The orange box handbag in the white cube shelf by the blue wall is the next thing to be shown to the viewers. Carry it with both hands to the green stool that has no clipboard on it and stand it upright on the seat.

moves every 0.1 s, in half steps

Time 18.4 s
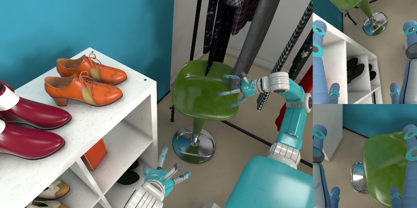C549 R585672421433561541570536561126t500427623i572500623m500572623r428500623e673687415 L507661319526567569597482481126t500573623i573500623m500427623r427500623e463679244

R502498498 L502498498
R500504500e496514506 L500504500
R498520502e481534513 L498520502e496524504
R498538502e475554519 L496538502e492540506
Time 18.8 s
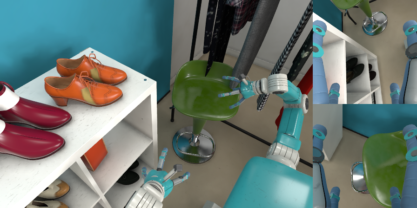C549 R585675421433562541570536561126t500427623i572500623m500572623r428500623e671690416 L507665319526567569596482481126t500573623i573500623m500427623r427500623e463682245

R498548502498500498500e471566521 L498548502498500498500e490548505
R500544500e471562521 L502544500e490546507
R502534498500500500500e475554517 L504534498e490540507
R504526496502500502500e475550517 L504526496502500502500e491534512
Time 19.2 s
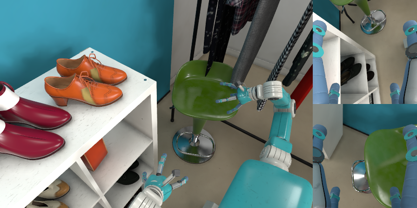C549 R585685421433562541570536561126t500427623i572500623m500572623r428500623e665704420 L506675319527568569596481481126t500573623i573500623m500427623r427500623e460691246

R506516496e475538515 L504516494e493524514
R504502496e481518511 L504502496
Re494502504
L504494498
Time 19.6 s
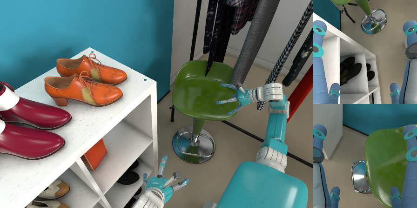C549 R585686421433562541570536561126t500427623i572500623m500572623r428500623e661708422 L507676319526567569597482481126t500573623i573500623m500427623r427500623e460694248

hold
L500500500
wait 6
Li501500500r499500500
Li507500497r493500497
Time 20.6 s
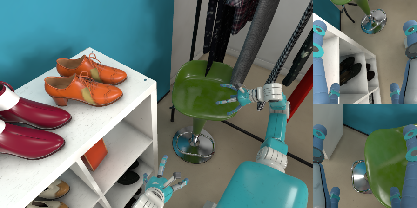C549 R585686421433562541570536561126t500427623i572500623m500572623r428500623e662708422 L507676319526567569596482481126t500573623i573500623m500427623r427500623e460694248

Li513500493r487500493
Li519500488r481500488
hold
Li511500492r489500492
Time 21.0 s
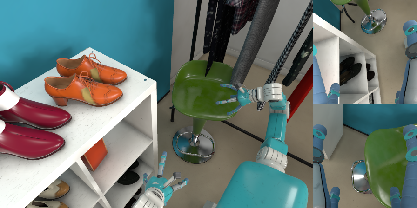C549 R585686421433562541570536561126t500427623i572500623m500572623r428500623e662708422 L507676319526567569596482481126t500573623i590500614m500427623r410500614e460694248

Li506500495r494500495
Li504500497r496500497
hold
Ri501500499r499500499
Ri507500497r493500497
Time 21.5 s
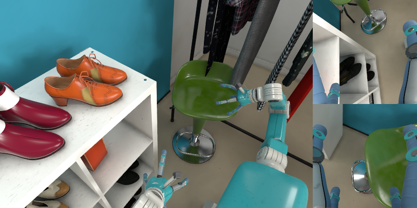C549 R585686421433562541570536561126t500427623i572500623m500572623r428500623e662708422 L507676319526567569596482481126t500573623i597500608m500427623r403500608e460694248

Ri512500494r488500494
Ri519500489r481500489
hold
Ri511500492r489500492
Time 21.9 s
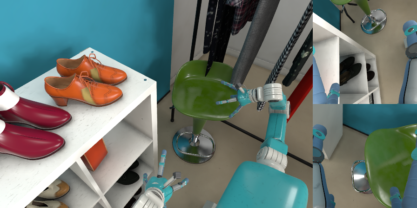C549 R585686421433562541570536561126t500427623i589500614m500572623r411500614e662708422 L507676319526567569596482481126t500573623i596500608m500427623r403500608e459694248

Ri507500494r493500494
hold
hold
R498496498502498500500 L492500506502496502500
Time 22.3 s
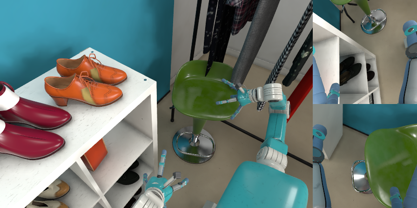C549 R585686421433562541570536561126t500427623i596500609m500572623r404500609e662708422 L507676319526567569596482481126t500573623i596500608m500427623r404500608e459694248

R494496496 L479502513502492504500
R488494491504496500500 L463504522504484504500
R485494489506494500500 L446506531506478506500
R479494485508490500500 L432510543506472508500
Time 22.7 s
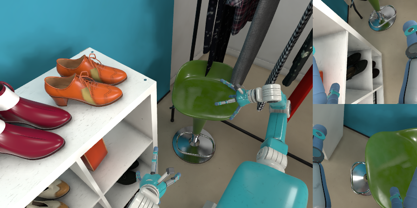C549 R583686420432561540568534564126t500427623i596500608m500572623r404500608e662707422 L499677324516566573599486491126t500573623i596500608m500427623r404500608e459695247

R473492483508488500500 L421510550508468508500
R467492480510486501500 L417510552508466508500
R463490476512486501500 L417512552508464508500
R461492476512484501500 L419512552507464510500
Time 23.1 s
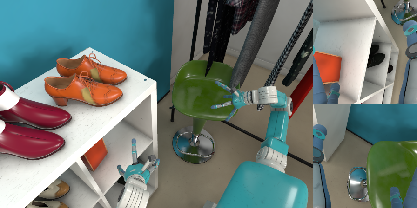C549 R575684415428558538562529573126t500427623i596500608m500572623r404500608e661701422 L480680335493563577598491516126t500573623i596500608m500427623r404500608e459696248

R459490474514484501500 L417510552507466510500
R459490474514484501500 L419510550507466510500
R459490474512482501500 L426510546507466510500
R459490476512482501500 L438508541507466510500
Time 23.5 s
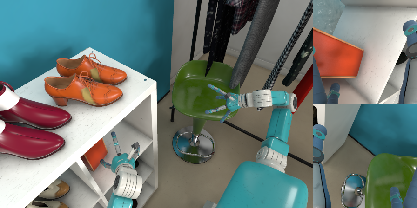C549 R566683410423554534552521583126t500427623i596500608m500572623r404500608e661693420 L462683346469558576592497540126t500573623i596500608m500427623r404500608e459697252

R459490476514484501500 L452506534508464508500
R459490476514484501500 L467504522508464508500
R459490474512482501500 L479502515506466508500
R459490474512482501500 L485500511506466508500
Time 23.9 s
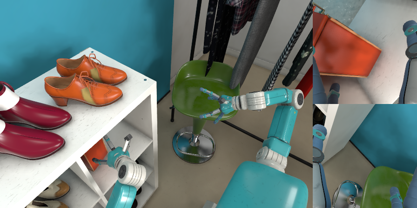C549 R557681405419551530541513590126t500427623i596500608m500572623r404500608e661681416 L453685352447552567578499562126t500573623i596500608m500427623r404500608e460696259

R459490476512484501500 L488498509506464508500
R459490476512484501500 L488500507506464508500
R461490476512484501500 L489500509506466508500
R467490478512486501500 L489500509506466508500e514484539
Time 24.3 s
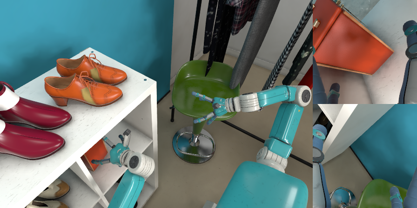C549 R547679399416548524530504595126t500427623i596500608m500572623r404500608e659669410 L449685354428546552559500581126t500573623i596500608m500427623r404500608e462694267

R471492482510488501500 L489498509504466508500e516472535
R477492485508490500500 L490498507504468508500e517468529
R483494487506492500500 L492500508504474506500e515468521
R488494491504494502500 L494498504504482504500e511476515
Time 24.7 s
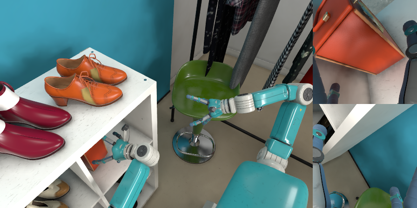C549 R542678396414547521523498597126t500427623i596500608m500572623r404500608e656663407 L447685355415540535539500592126t500573623i596500608m500427623r404500608e466688273

R492496494502496500500 L496498502502488502500
R496496496
hold
hold
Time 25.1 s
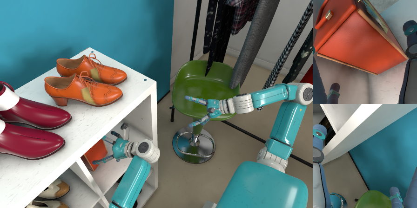C549 R540678395414547520521497598126t500427623i596500608m500572623r404500608e655662406 L446685355413539531534500594126t500573623i596500608m500427623r404500608e467686275

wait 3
R502496500 L502496498
R502494498 L502494498
hold
R502496498
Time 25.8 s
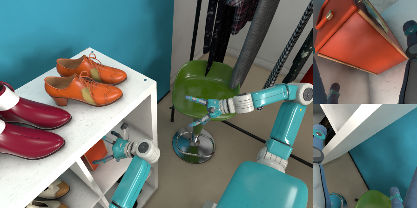C549 R540678395414547520521497598126t500427623i596500608m500572623r404500608e655662406 L446685355413539531534500594126t500573623i596500608m500427623r404500608e467686275

hold
hold
L486496503500500502500e501484490
L470496508500502502500e501478486
L453494514502502502500e500490494
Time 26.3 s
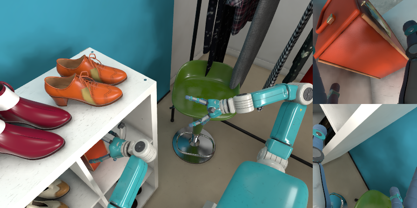C549 R541678395414547520521497598126t500427623i596500608m500572623r404500608e655662406 L442684357413538532534500594126t500573623i596500608m500427623r404500608e467683273

L443496519502502502500
L445496523
L453494522
L465496518
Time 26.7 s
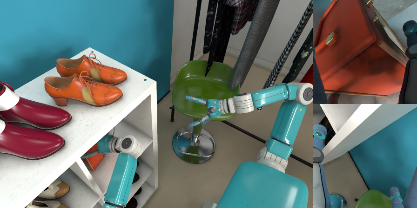C549 R541678395414547520521497598126t500427623i596500608m500572623r404500608e655662406 L430684361413537532535500594126t500573623i596500608m500427623r404500608e468684275

L473498513
hold
L496496502500502502500
Lm500502501
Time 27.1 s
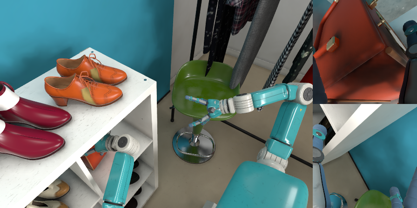C549 R541678395414547520521497598126t500427623i596500608m500572623r404500608e655662406 L427684363413537533535500594126t500573623i596500608m500426623r404500608e468685276

hold
hold
hold
R500496498 Lt500492500m500501500
R498496498502498502500 Lt500488500
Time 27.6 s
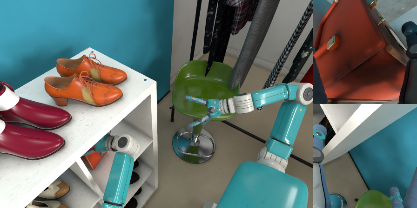C549 R540678395414547520521497598126t500427623i596500608m500572623r404500608e655662406 L427684363413536533536500593126t500568624i596500608m500427623r404500608e468685276

R496496496 Lt500489500
R494498496502498500500 Lt500491499
R492496494502496500500 Lt500495500
R490496491502496500500 Lt500494502i499500501m500519505r501500501
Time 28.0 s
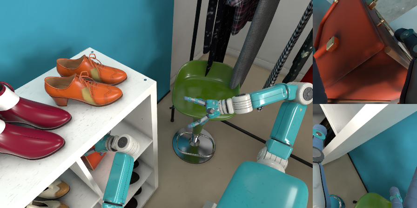C549 R539678394413546519518495598126t500427623i596500608m500572623r404500608e654660405 L427684363413536533536500593119t500560623i596500608m500427623r404500608e468685276

R488494491504496500500 Lt500483503i496500503m500539505r504500503
R487494489504494500500 L500496496t500471501i494500505m500553501r506500505
R485494489504494500500 Lt500467499m500542499
R483494487506494500500 Lt500462497i495500504m500536497r505500504
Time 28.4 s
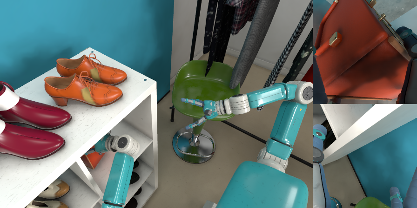C549 R535677392412545517515492599126t500427623i596500608m500572623r404500608e652657403 L427684363413536534536500593105t500562624i591500613m500444627r409500613e468685276

R481492485506494500500 Lt500464497i495500504r505500504
R481494487506492500500 L500498496t500466498i494500504m500535497r506500504
R477494485508492500500 Li494500504r506500504
R475492483508490500500
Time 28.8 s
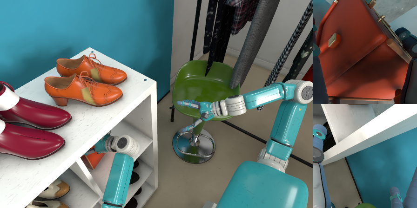C549 R530676389412545514509487599126t500427623i596500608m500572623r404500608e648653401 L427684363413536534537500593105t500561624i585500618m500443626r415500618e467685275

R477492483506490500500 Li496500503r504500503
R479494485506490500500
R479494485506490500500 L506498492500500500500
R481494487506490500500 L513498487500506500500i502500499r499500499
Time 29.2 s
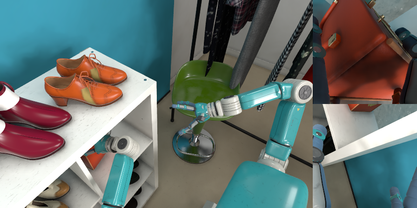C549 R525675386411544509501482598126t500427623i596500608m500572623r404500608e644650399 L428684362414536536538500592105t500561624i582500620m500442626r417500619e467685274

R483494487506490500500 L521498481500514500500
R485494489504490500500 L531498478500522500500
R487494489504490502500 L539500472500528500500t500466497
R490496491504490502500 L546500468498534500500
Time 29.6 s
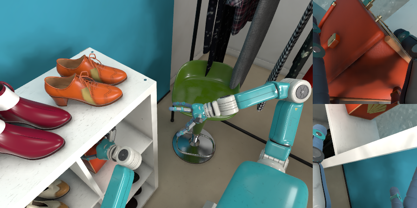C549 R522675384410543504494479598126t500427623i596500608m500572623r404500608e640649399 L434684357421536550553499585104t500559624i584500618m500441625r419500620e464686264

R490496491504488500500 L546500466498538500500
R492496496502490500500 L542500470498536500500
R496496496500494500500 L527500481498522502500
hold
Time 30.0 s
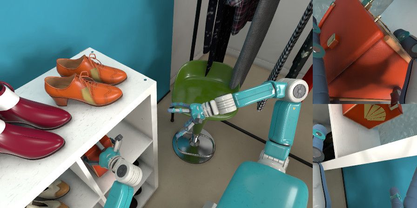C549 R520675383410544499488478597126t500427623i596500608m500572623r404500608e639650400 L441684352432536564569500573104t500558624i584500618m500440625r419500620e461687251

hold
L504500500
R502496498500498500500 L506500498500504500500
R500496498502494500500 L519500489500516500500
R496498496502490500500 L533500478498530502500
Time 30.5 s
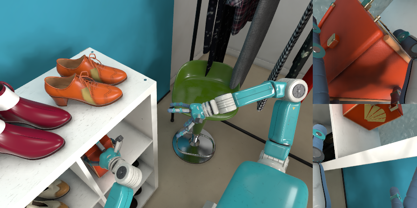C549 R520675383410544497486477596126t500427623i596500608m500572623r404500608e638651401 L442684352436536567572499569104t500558624i584500618m500440625r419500620e461687249

R496498496500490500500 L539500472498536502500
R500498496500488500500 L539500472498538500500
R500498498500488500500 L537500474498538500500
R500498498500488500500 L537500476500538502500
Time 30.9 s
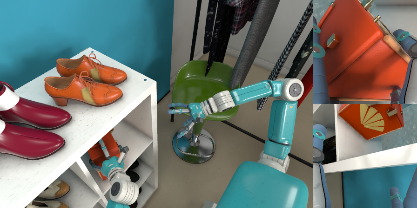C549 R519675382411544490478477595126t500427623i596500608m500572623r404500608e637654404 L450684346455537581588500548104t500558624i584500618m500440625r419500620e461688236

R500498498500488500500 L541500478500538502500
R500500498500488500500 L547500478500536500500
R500500498500488500500 L553500477500534500500
R500498498500488500500 L561500477500534500500e512494463
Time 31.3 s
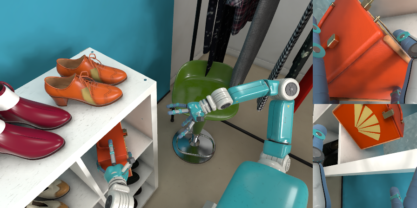C549 R519675381412544482470477593126t500427623i596500608m500572623r404500608e636657408 L460684342477536590597500525104t500557624i584500618m500439625r419500620e463689226

R500498498500488500500 L567500479500532500500
R500498498500488500500 L571500480500530500500
R500498498500488500500 L571498480500530500500
R500498498500488500500 L571498482500532498500
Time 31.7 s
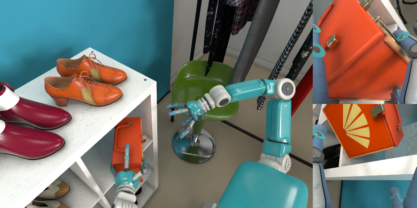C549 R519676381414544474461477589126t500427623i596500608m500572623r404500608e635660410 L475685337497537593600501502104t500557624i584500618m500439625r419500620e465688220

R500496498500488502500 L561498485500532498500
R500496498500490502500 L549496488500532498500
R502498498500492500500 L530496496500532498500
R500498498500492500500 L514496503500532498500
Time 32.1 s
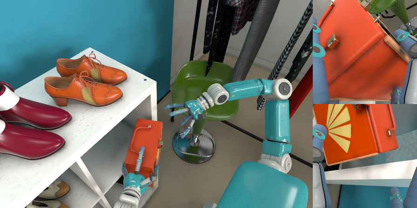C549 R519676381416544468455477586126t500427623i596500608m500572623r404500608e634663412 L486685335520537591598501479104t500557624i584500618m500439625r419500620e464691220

R500498498500492500500 L498496508500534498500
R500498498500492500500 L489496511500536498500
R502500498500494500500 L485496513500538500500e483532551
R500498498500496500500 L487496515500536500500e485528557
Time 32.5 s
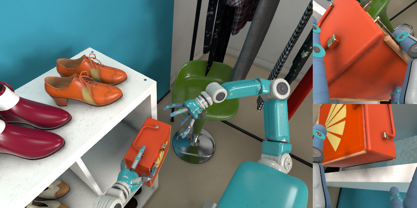C549 R518676381418544463450477584126t500427623i596500608m500572623r404500608e633664413 L484685337542538582589501454104t500557624i584500618m500439625r419500620e461698229

R502496498500496500500 L491494516500532498500e487526559
R500500500500496500500 L493498516500528498500e491522554
L493490510502520500500
R504494496500498500500 L500490504504512500500
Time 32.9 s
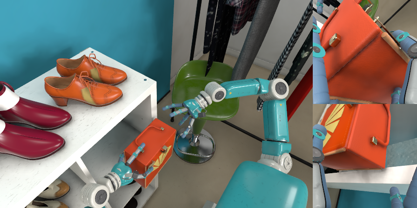C549 R518676380419543461448477582126t500427623i596500608m500572623r404500608e632664414 L483685340559538571577500436104t500556624i584500618m500438625r418500619e459702240

L498496502502504498500
hold
hold
hold
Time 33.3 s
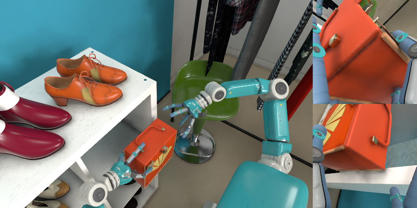C549 R518676380419544461448477582126t500427623i596500608m500572623r404500608e632664414 L482685340560538570576500435104t500556624i584500618m500438625r418500619e459702242

hold
R502498498 Lt500471498m500541498
hold
L500492500
hold
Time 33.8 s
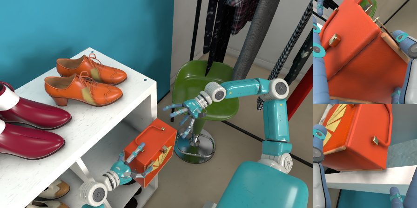C549 R518676380419544461448477582126t500427623i596500608m500572623r404500608e632664414 L482684341560538570576500435104t500556624i584500618m500438625r418500619e459702242

L502494498t500470497
hold
hold
hold
R498504498496496500500 L508496498502502500500
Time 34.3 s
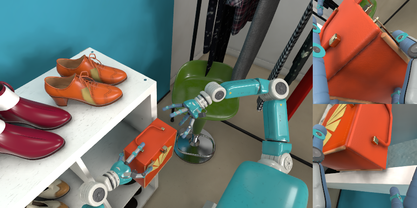C549 R518676380419544461448477582126t500427623i596500608m500572623r404500608e632664414 L482685340560538570576500435104t500556624i584500618m500438625r418500619e459702242

R494512498488494501500 L514496499
R490522497482490501500 L516496501502504498500
R488526495480490501500 L514494499
R483524487484492501500 L510494499
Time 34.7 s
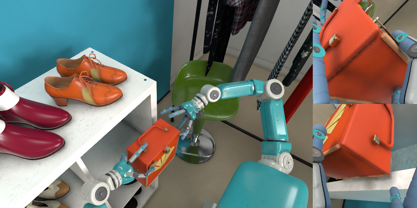C549 R516681380422539451443487581126t500427623i596500608m500572623r404500608e629669417 L485685341561538569575500433104t500556624i584500618m500438625r418500619e459702242

R479520479490494501500
R477518473
R479516473
R483510475
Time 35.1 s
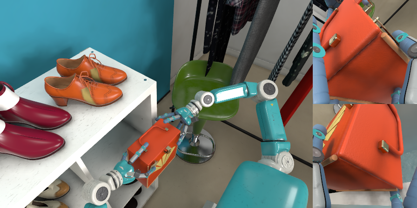C549 R511686375423536447440490580126t500427623i596500608m500572623r404500608e623670417 L485685341561538569575500433104t500556624i584500618m500438625r418500619e459702242

R489506481
R495502490
hold
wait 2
Rt500509500m500492500
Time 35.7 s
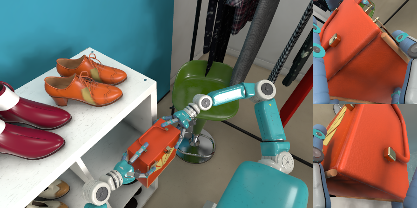C549 R509687372423536447440490580126t500427623i596500608m500573623r404500608e621669417 L485685341561538569575500433104t500556624i584500618m500438625r418500619e459702242

Rt500512500m500488500
Rt500511500m500489500
Rt500508500m500496500
Rt500502500
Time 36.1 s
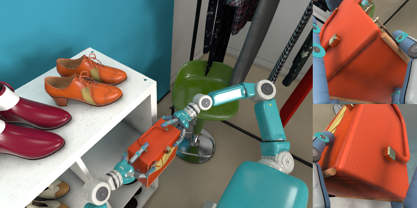C549 R509687372423536447440490580110t500439623i596500608m500562623r404500608e621669417 L485685341562538569575500433104t500556624i584500618m500438625r418500619e459702242

Rt500507502i498500502m500482502r502500502
Rt500520502i495500504m500462499r505500504
Rt500530500i495500504m500452493r505500504
Rt500532499i495500504m500460494r505500504 L502494500502500498500
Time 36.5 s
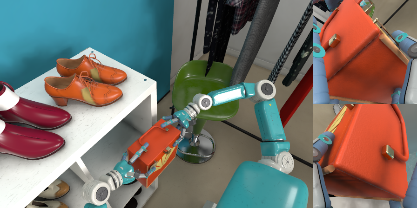C549 R509687373423536447440490580099t500440624i593500611m500552624r407500611e621670417 L485685340562538569574500433103t500556624i584500618m500439625r417500619e459702242

Rt500538495i495500504m500459490r505500504
Rt500536494i495500504r505500504
Rt500533494i494500504r506500504
Ri494500504m500460490r506500504
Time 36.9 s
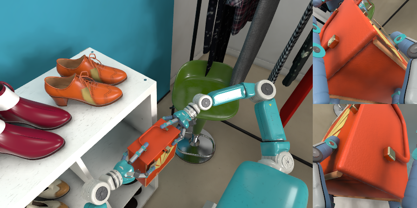C549 R509687373423536447441490580089t500447624i587500616m500550624r413500616e621669417 L485684341562538569574500433099t500554624i584500618m500441625r417500618e459702243

R502496498500500500500t500529495i494500504m500460489r506500504
R502496496i494500503m500460489r506500503 L500496498
R505490490502502498500 L502492492504502498500
R511484483502504496500i496500502r504500502 L505488486504504496500
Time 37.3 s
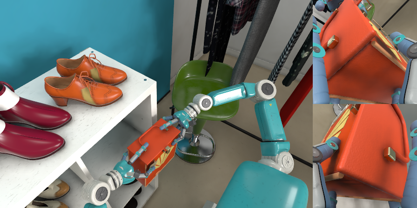C549 R510686372423536448441491580088t500448624i580500620m500549624r420500619e622668416 L485684340562537569574500433098t500553624i584500618m500442626r416500618e459703242

R523480473502506494500i495500502r505500502 L513486481504508494500
R538482466502512494500 L523490479504512492500
R560488463504518494500e557462473 L539492482504518492500
R580494464502520496500e577470474 L555498487504522494500
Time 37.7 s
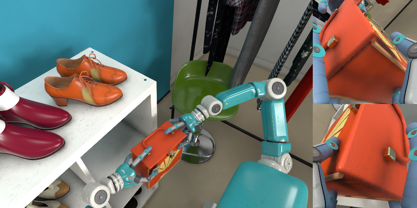C549 R517683365420541456449491585088t500448624i575500622m500549624r421500620e629661411 L490683336570533563567499426098t500553624i584500618m500442626r416500618e459705242

R589500477500522496500e587480474 L566506501502522494500
R591504485502522494500 L568510509502520494500
R588508501502518496500 L571512524502518494500
R585512518500516498500 L570512538502516496500e503510554
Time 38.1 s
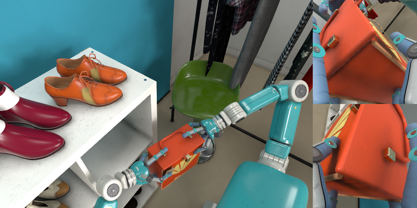C549 R536685363415544469462491592088t500448624i575500622m500549624r422500620e648659407 L505686338580530552555498417098t500553624i584500618m500442626r416500618e459708250

R578510544500510500500 L567512558502510498500
R567508564 L562508571502504498500
R558508579 L558506581
R556506585500498500500 L556506583
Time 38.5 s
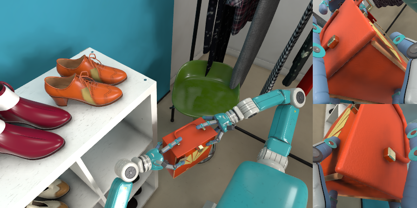C549 R551688376414544473467492594088t500448624i575500622m500549624r422500620e661684417 L519689353583530548551497414098t500553624i584500618m500442626r416500618e461708266

R553504589 L558504585502496498500e526488577
R553502591500496500500 L556504587
R553502589e514598501 L556504585
R551504589e510578495 L556506587502498498500
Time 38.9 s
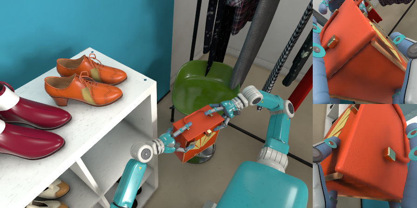C549 R562690396415544472465492593088t500448624i575500622m500549624r422500620e664711421 L530691372582530549552497415098t500553624i584500618m500442626r416500618e468705283

R551504589502496502500e511562491 L556506585502496498500
R551504591 L556508587
R545504590500494502500 L552506583502494498500
R536508588500492500500 L544510576502492498500
